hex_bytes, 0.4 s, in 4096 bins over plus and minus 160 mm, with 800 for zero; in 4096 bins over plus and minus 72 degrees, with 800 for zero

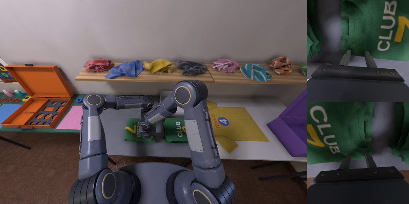R -37 727 311, 0 100 0, 100 0 -4, 44. L -37 728 455, 0 100 0, -100 0 4, 44. Base. Head 0 48. Camera 772, 0 74 67, 100 0 0

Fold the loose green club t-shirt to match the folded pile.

8057F38AA8008008009A780780289E80080080099A800800800800800
